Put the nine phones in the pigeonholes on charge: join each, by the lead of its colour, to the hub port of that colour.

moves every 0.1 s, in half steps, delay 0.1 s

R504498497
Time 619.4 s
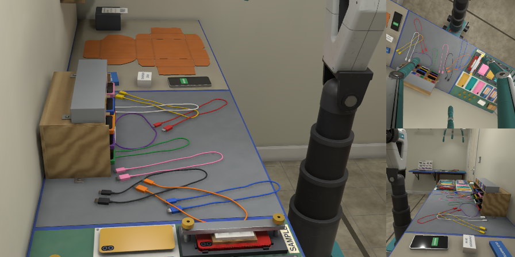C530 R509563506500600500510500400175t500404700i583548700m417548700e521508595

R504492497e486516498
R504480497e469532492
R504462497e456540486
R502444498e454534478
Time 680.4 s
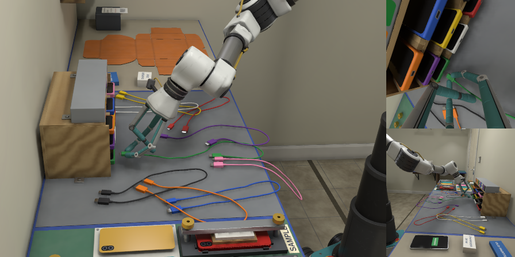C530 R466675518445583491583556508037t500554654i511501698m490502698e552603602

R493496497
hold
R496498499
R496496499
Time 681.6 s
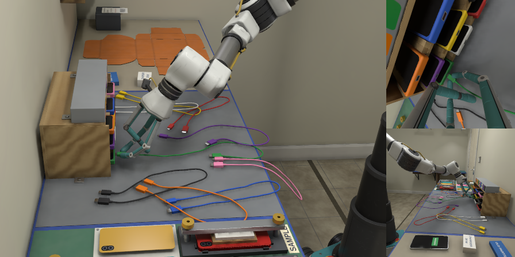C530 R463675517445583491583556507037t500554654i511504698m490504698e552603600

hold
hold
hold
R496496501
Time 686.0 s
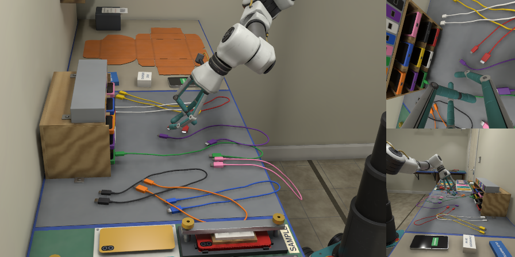C530 R494664544443582506582557489046t500554654i516509699m485509700e560603627

R516532552502518500500
R501534534502512500500
R495528521502508500500
R496522513
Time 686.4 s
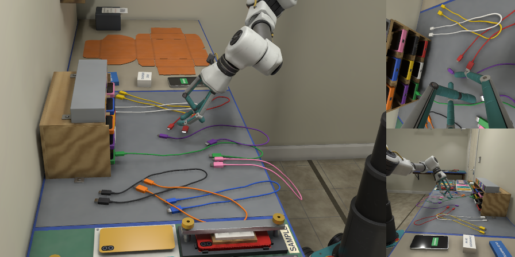C530 R499668554444582513580557481046t500554654i516509699m485509700e563605632

R497514507
R499508504500502500500
hold
hold
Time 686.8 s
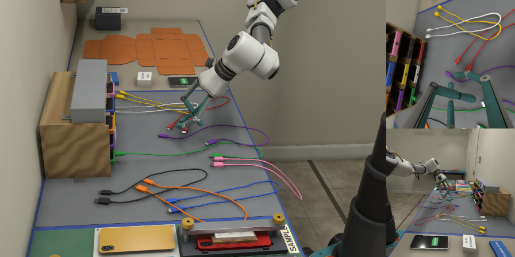C530 R498671556444582514579557480046t500554654i516509699m485509700e564605632

hold
R492504497
R477512495
R461522494
R450530493
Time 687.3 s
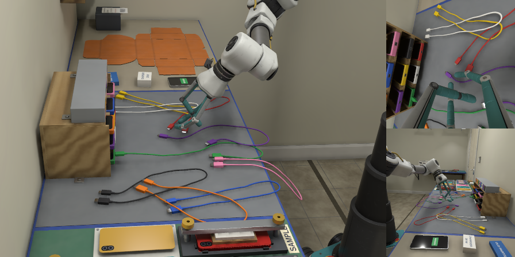C530 R497672556445582514579557480046t500554654i516509699m485509700e563605631

R452536493
R463538495
R477536497
R490530497
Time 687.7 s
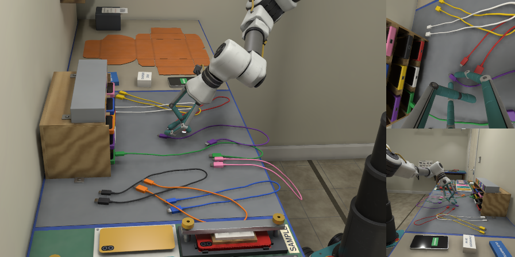C530 R489678555445582515580557480046t500554654i516509699m485509700e562606627

R498524498
R502520500
R502514500
R502514502i499501501m499501501
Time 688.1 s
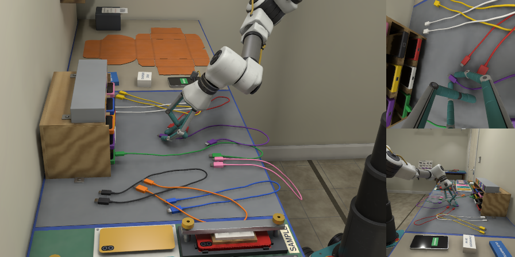C530 R488681554445582514579557480045t500554654i516508699m485508699e563607627

Ri499504501m498503501
Ri498507502m497506502
Ri497510502m496509503
Ri497512503m496511504
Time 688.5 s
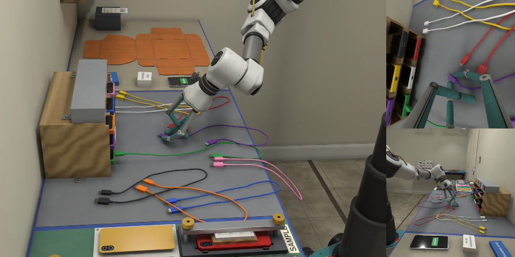C530 R488682554444582514579558479044t500554654i516506699m485506699e563607626

Ri497514503m496513504
hold
Ri488493498m512493498
Ri478487491m522487491
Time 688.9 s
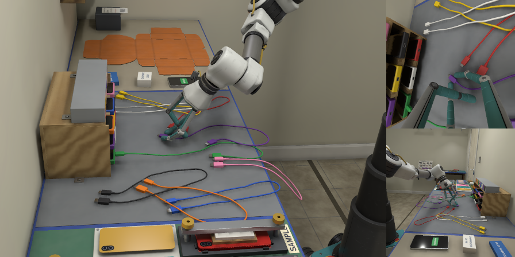C530 R488681555444582514579558479046t500554654i515509700m485509700e563607627

Ri481489491m520489491
Ri486499495m515499495
Ri485502496
hold
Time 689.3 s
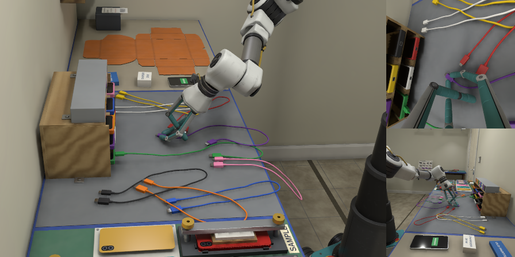C530 R488683554445582514579557480036t500554654i510499697m489499697e563608626

hold
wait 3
R506494499
R510486499
R518474497
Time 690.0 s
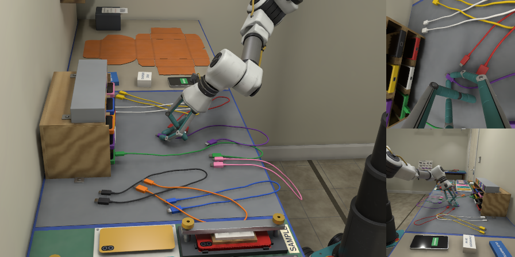C530 R488683554444582514579557480036t500554654i510500698m489500698e563607627

R523462493500498500500
R525448476500494500500
R524438456500490500500
R520434428500482500500
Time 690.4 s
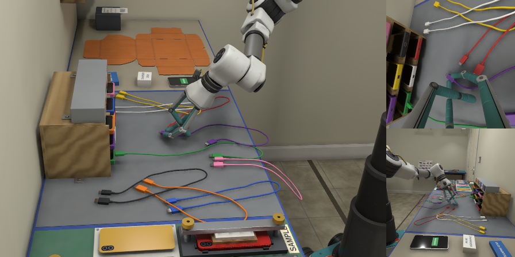C530 R490679554444582514580557480037t500554654i510501698m489502698e563607627

R513434407498476498500
R508436392498470498500
R501438385497468496500
R493442380497466496500
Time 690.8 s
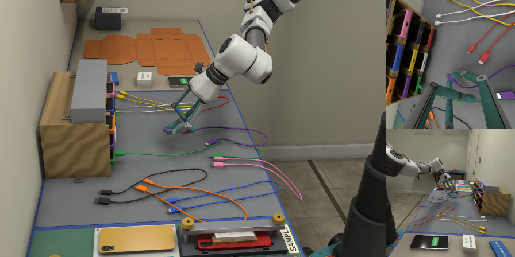C530 R492669541444582507582557488037t500554654i510501698m489502698e560606623

R479448384497466496500
R448468409498470498500
R420488439498476498500
R404504468498484498500
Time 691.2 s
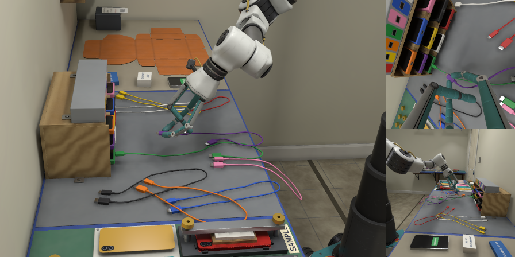C530 R488662522445584496584555503037t500554654i510502698m489502698e554603611

R405510486498488500500
R420510492498494500500
R437506495
R455504495
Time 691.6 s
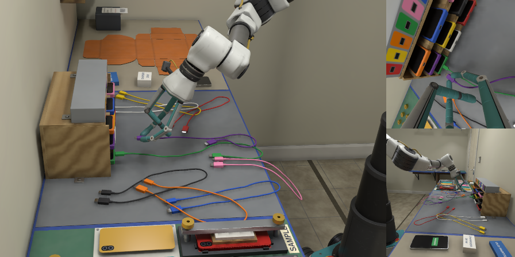C530 R475663519446584492584554508037t500554654i510502698m489502698e551601608

R467502495
R479500495
R485498496
hold
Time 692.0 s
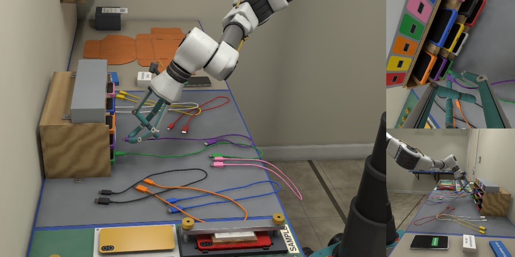C530 R468664519446584492584554508037t500554654i510502698m489502698e550600605

hold
R500498500
hold
hold
hold
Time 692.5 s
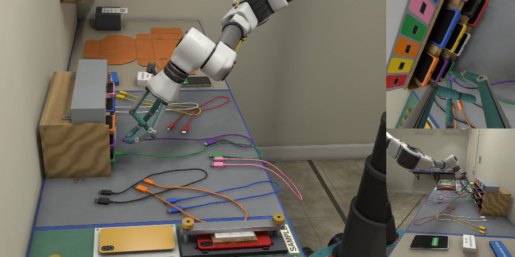C530 R467665518446584492583555508037t500554654i510502698m489502698e550599605

R500494498498498500500
R496492499498498498500
R492492497
R492494497
R493496497
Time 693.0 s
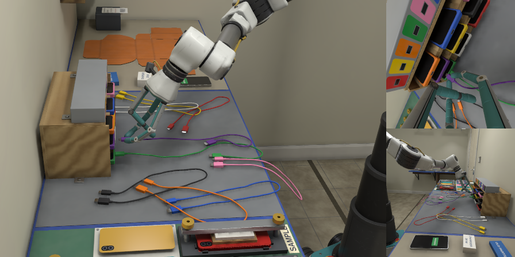C530 R466664518447584491584554508037t500554654i510502698m489502698e550599604

R496496499
R496496499
R496496499
R495498497
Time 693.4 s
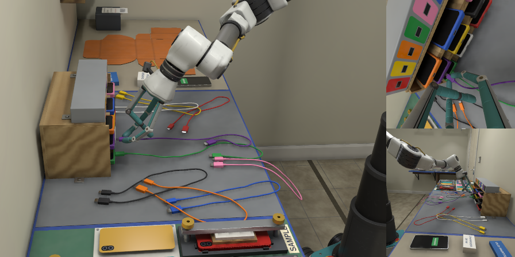C530 R465664518447584490584554508037t500554654i510502698m489502698e549599604

R495498497
R494496499
R492496499
R492494499
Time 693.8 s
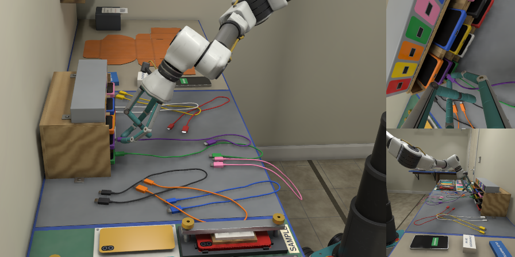C530 R464664518447584490584554508037t500554654i510502698m489502698e549598603

R492496497
R493496497
hold
hold
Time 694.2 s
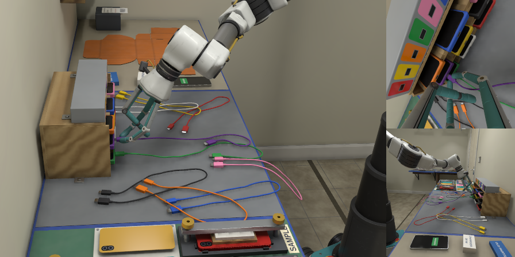C530 R463664518447584490584554508038t500554654i510504698m489504698e549598603

hold
R496498501
R496496501
R494496501
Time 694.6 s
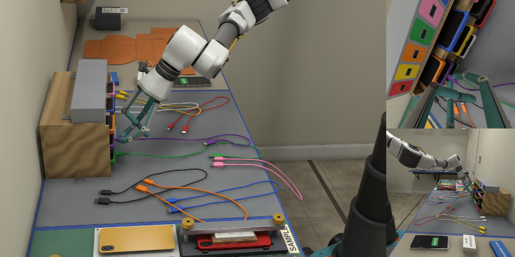C530 R462663517447584490584554508038t500554654i510505698m489505698e549598602

R492496499
R490496499
R488496498
hold
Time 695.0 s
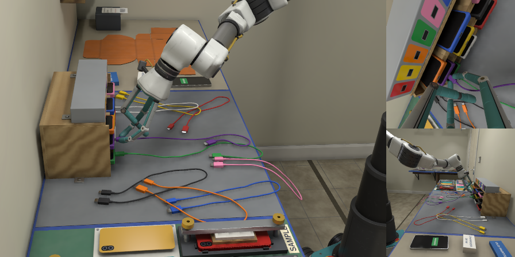C530 R462663517447584490584554508039t500554654i510507699m489506698e548598602

R486498500
R486498500
R486498498
R488498498
